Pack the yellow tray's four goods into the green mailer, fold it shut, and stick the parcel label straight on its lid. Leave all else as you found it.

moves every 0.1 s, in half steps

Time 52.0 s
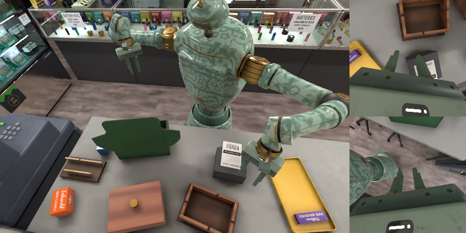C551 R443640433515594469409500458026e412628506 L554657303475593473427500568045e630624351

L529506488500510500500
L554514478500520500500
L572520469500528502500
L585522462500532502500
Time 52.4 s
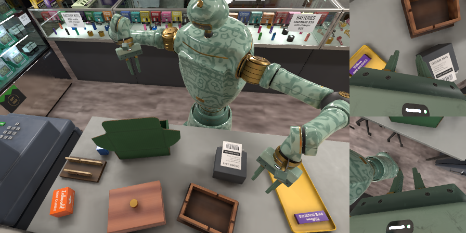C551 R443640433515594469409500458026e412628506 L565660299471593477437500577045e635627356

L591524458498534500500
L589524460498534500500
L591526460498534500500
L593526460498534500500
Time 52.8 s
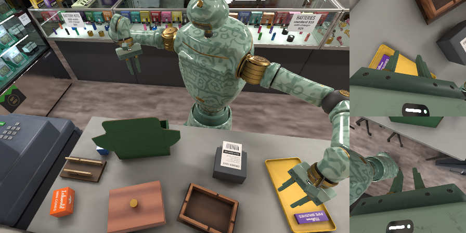C551 R443640433515594469409500458026e412628506 L588667289465592486462500592045e639629360

L591526460500534498500
L587524460500532498500
L581522463498530498500
L562516474498522498500
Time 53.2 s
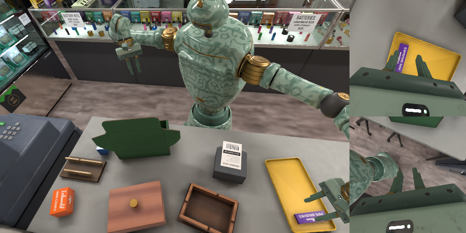C551 R443640433515594469409500458026e412628506 L606672281462593494484499599045e636628357

L537510485498514498500
L517504493
L504500498
L500498500500500500500
hold
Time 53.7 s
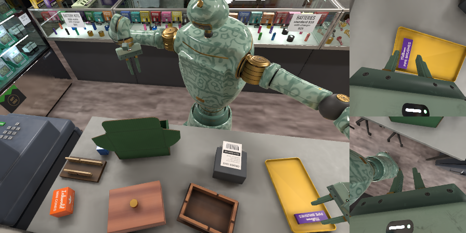C551 R443640433515594469409500458026e412628506 L609673280463593496489500599045e633628354

hold
hold
hold
L500500502
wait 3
L500522498
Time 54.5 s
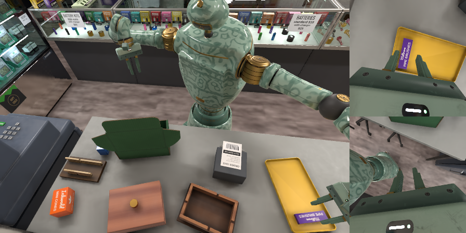C551 R443640433515594469409500458026e412628506 L609674280463593496489500599045e634628354

L498544496
L498548496
L500540498
L500532500
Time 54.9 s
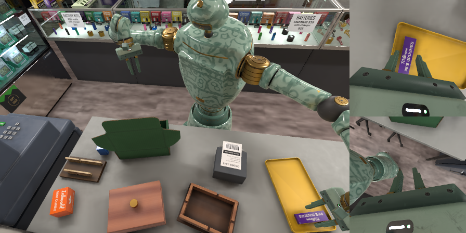C551 R443640433515594469409500458026e412628506 L609684279463593496489500599045e633629354

L500524502
L500514502
hold
hold
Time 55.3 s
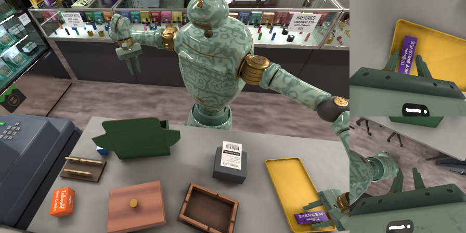C551 R443640433515594469409500458026e412628506 L609687279463593496489500599045e633630354

L502498500500500500497
hold
L500498500500500500497
hold
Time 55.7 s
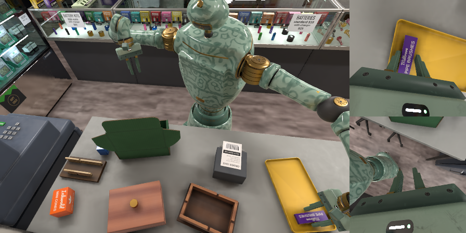C551 R443640433515594469409500458026e412628506 L609686279463593496489500599039e632630353

L500498500500500500497
hold
L500500502500500500497
hold
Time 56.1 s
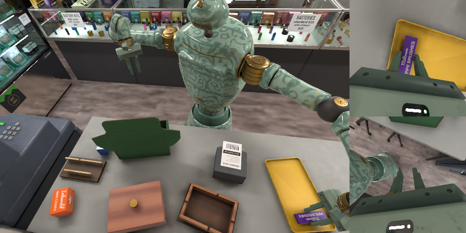C551 R443640433515594469409500458026e412628506 L609686279463593496489500599033e632630353

L502498500500500500497
L502498500
L500500500500500500497
L500500502
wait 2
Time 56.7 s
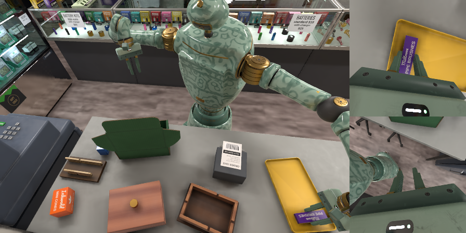C551 R443640433515594469409500458026e412628506 L609687279463593496489500599030e632630353

hold
L500480500
L498458502500502500500
L487440509500504500500
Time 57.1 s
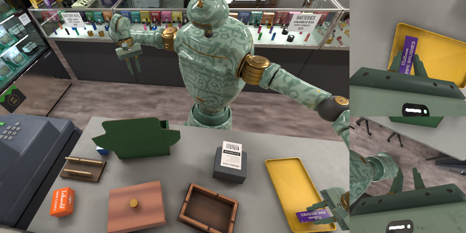C551 R443640433515594469409500458026e412628506 L608681280463593496489500599030e633629354

L473430516500506500500
L454436527500510500500
L435446538500514500500
L427452545500516500500
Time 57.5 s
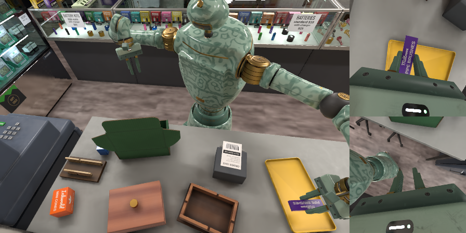C551 R443640433515594469409500458026e412628506 L597667286463593499498500600030e635627356

L425456547500518500500
L429460543502516500500
L435462540502514502500
L452472529502512502500
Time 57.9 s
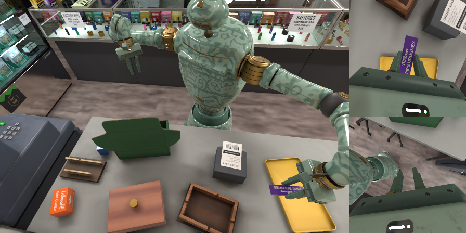C551 R443640433515594469409500458026e412628506 L582659295463593503509500600030e634627355

L471482518
L487492509500504500500
L496498504500502500500
hold
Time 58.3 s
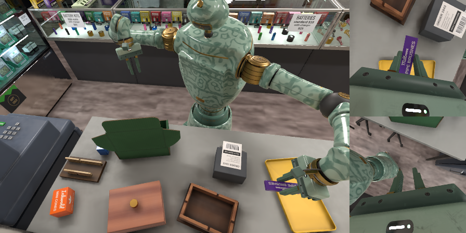C551 R443640433515594469409500458026e412628506 L579657296463593504511500599030e633626354

hold
hold
B500496504
B501488511
B502479519
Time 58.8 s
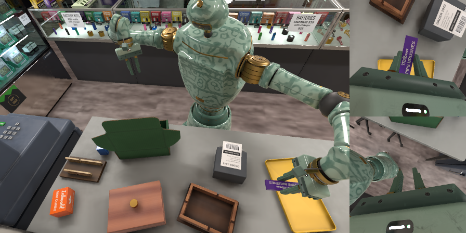C551 R442640433515594470410500457026e409628505 L580658298463593504510500600030e633626357

B502472527
B503465534
B504457541
B504451546
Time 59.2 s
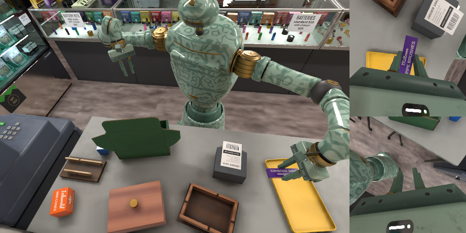C551 R434640431518594471415500448026e394628499 L585658310463593500500500600030e632626374

B505446552
B506442556
B506439558
B507435561
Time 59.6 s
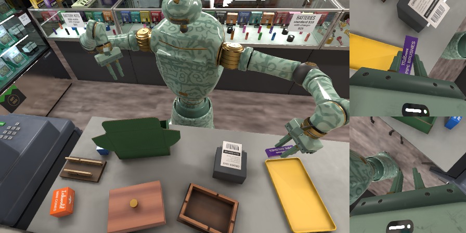C551 R423640426522594474423500436026e371628485 L590657329463593495485500599030e626626403

B507434563
B508433564
B507435562
B507436561
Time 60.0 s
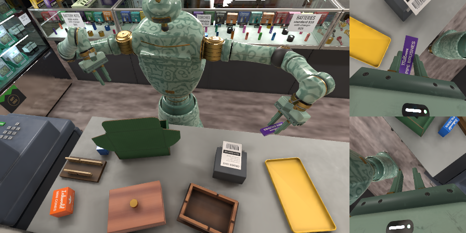C551 R408640416527594479439500421026e346628465 L591657357465593487464500593030e613626434

B507438559
B506442556
B505446552
B504452545
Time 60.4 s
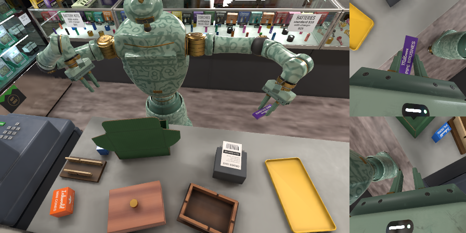C551 R398640407530594484452500412026e329628444 L589657377468593482450500587030e597626459

B504458539
B503466533
B502473526
B501481518
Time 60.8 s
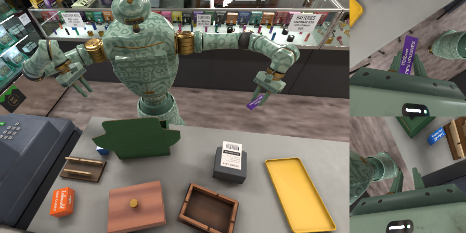C551 R392640399532594488463500407026e320628430 L585657392470593478440500580030e585626472

B501489510
hold
hold
hold
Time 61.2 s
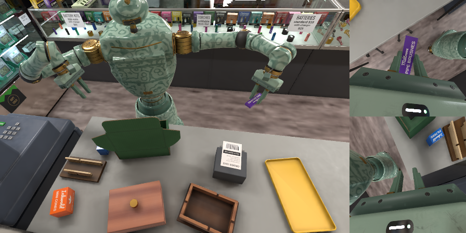C551 R391640397532594488464500407026e318628427 L584657395471593477439500579030e582626474

L500498502
hold
hold
hold
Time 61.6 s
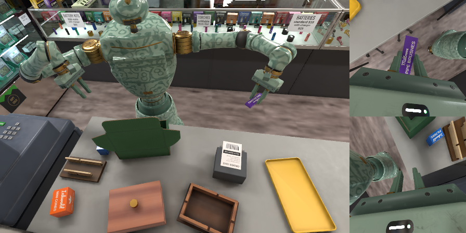C551 R391640398532594488464500407026e318628427 L584657395471593477439500579030e582626474

L486500497500496500500
L466500492500492500500
L441500486500488500500
L419500480500484500500
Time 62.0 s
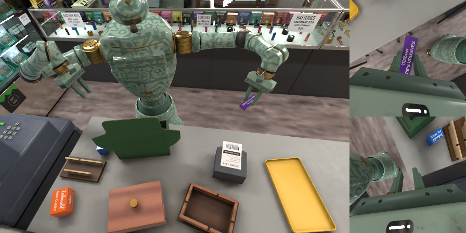C551 R391640398532594488464500407026e318628427 L575658392473593475433500574030e582626474

L405502477500480502500
L401502475500478502500
L397502475500478502500
L397502475500478500500
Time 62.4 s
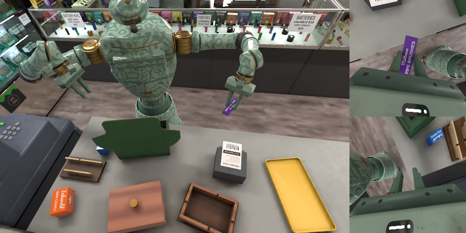C551 R391640398532594488464500407026e318628427 L553658386477593471422500562030e582626470

L397502475500476500500
L401502475500478502500
L401504475500478502500e484486439
L399502475500478500500
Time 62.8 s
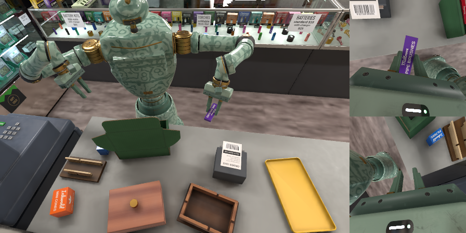C551 R391640398532594488464500407026e318628427 L534659380482593468413500549030e580624458

L399500475500478500500
L399504475500476502500
L399504475500476502500
L401502475500478500500
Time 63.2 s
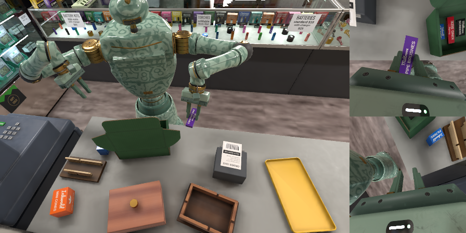C551 R391640397532594488464500407026e318628427 L509660373488593465405500531030e572622440

L403502475500478500500
L401502475500478500500
L401502475500478500500
L403502475500478500500
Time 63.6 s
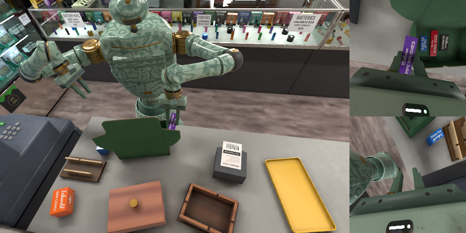C551 R391640397532594488464500407026e318628427 L487661367495593464401500514030e556620421

L403502475498478500500
L403502475498478500500
L405502477500478500500
L413502480500480500500
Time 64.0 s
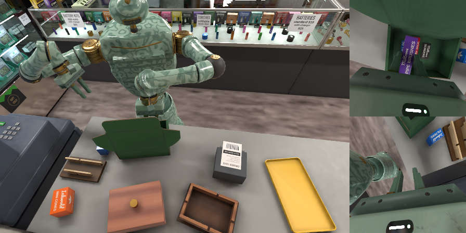C551 R391640397532594488464500407026e318628427 L466661361501593463400500497030e535618408

L437500484498486500500
L461500491498492500500
L482498497
hold
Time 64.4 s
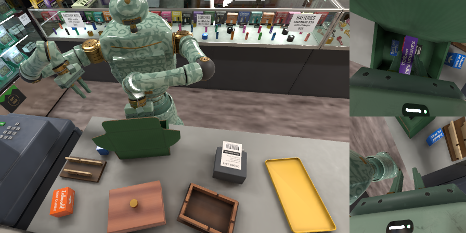C551 R391640397532594488464500407026e318628427 L458661359504593463400500492030e523617404

L502498500
hold
hold
hold
L504524494
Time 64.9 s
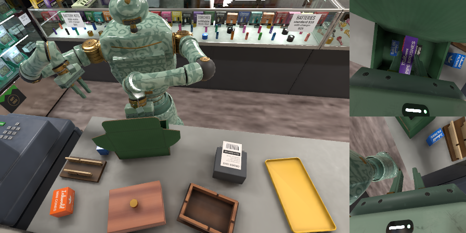C551 R391640397532594488464500407026e318628427 L458661359503593463400500492030e524617404

L509550489
L507570490
L502578498
L500568502500500502500
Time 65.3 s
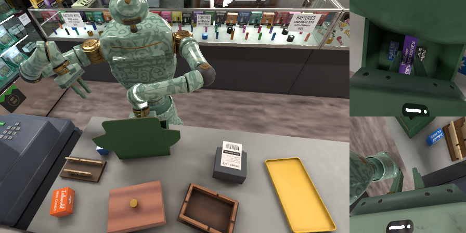C551 R391640397532594488464500407026e318628427 L459676357503593463400500492030e525626403

L500550502
L500530502
L500514502500500500510
hold
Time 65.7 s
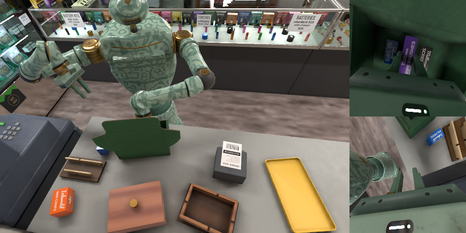C551 R391640398532594488464500407026e318628427 L460683357503593463400500492040e525631404

hold
hold
hold
hold
R507498488500498502500 L500484504500502500500
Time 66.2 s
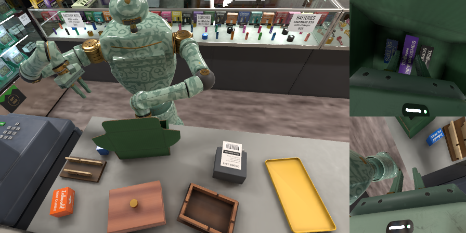C551 R391640398532594488464500407026e318628427 L460684357503593463400500492040e525631404

R514494469500494504500 L499466508500504500500
R528490444500488506500 L501438512500508500500
R537488422501482510500 L501414518502512500500
R542486411501480512500 L503406520502516500500
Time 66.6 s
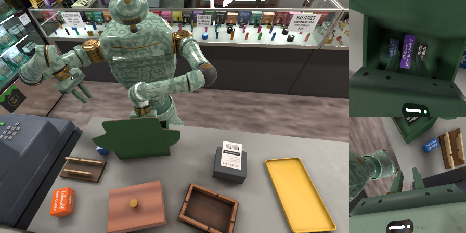C551 R397638386528596492473500404026e327624417 L459671360501593463400500498040e527623404

R544486407499480512500 L509412519502518500497
R545486403499480512500 L519428513504524498500
R545486401499480512500 L532448508504530498500
R547486403497478512500 L540462503504534498500
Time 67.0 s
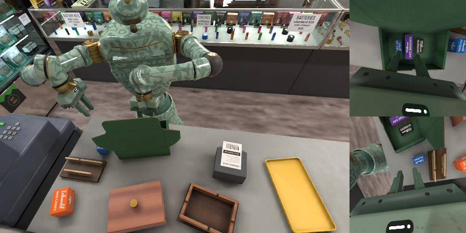C551 R405636367522598497486500401026e344614404 L462656362496594465401501513037e532614407

R547484403497478512500 L544464501504536498496
R543484407499480512500 L544466503504538498500
R538486412499482510500 L542466503504538498500
R531488434497486508500 L544468503504536498500
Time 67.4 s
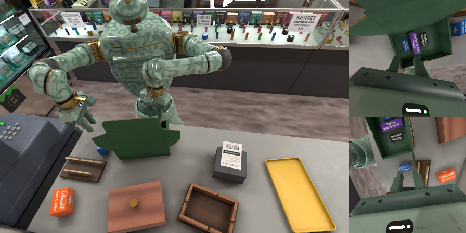C551 R416633344513599501504501400026e368603398 L473648363488595472410501544033e541611412

R519492459498492506500 L544468503504536496495
R507496480498496502500 L540466503504536496500
L538468499504536496500
R500498500498500500500 L536472494504536496500
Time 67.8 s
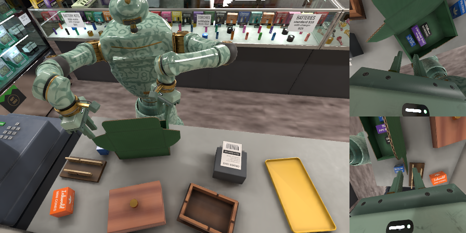C551 R419632339511599501508500400026e378601397 L481642364483596478423501564028e547607417

L535474490504538496500
L531476484504538494500
L526480478504536494497
R498500500 L518482471503536492500
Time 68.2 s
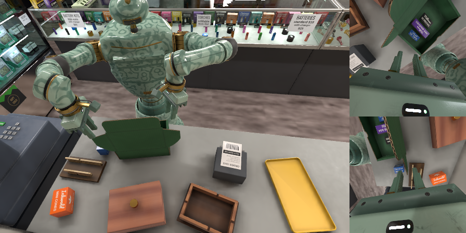C551 R419632339510599500508499400026e378601397 L489636361482597487444501583028e546603418

L516484465501536492500
L513488461501536492500
L511490457503536490500
L509492457503536490500
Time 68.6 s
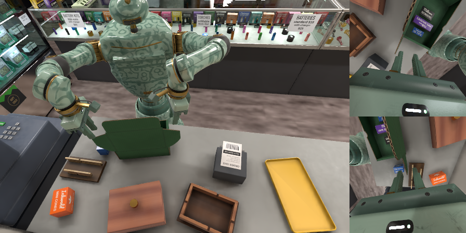C551 R419632338510599500508499400026e378601397 L492633352486599495472501596025e536599414

L507492460501532492500
L506494472498524494500
L505494482498516496500
L503496492
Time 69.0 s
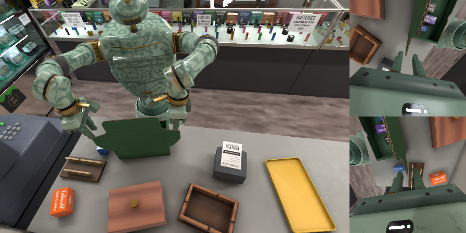C551 R419632338510599500508499400026e378601397 L494632345489599498491501600025e525597411

L500498498500502498500
hold
hold
hold
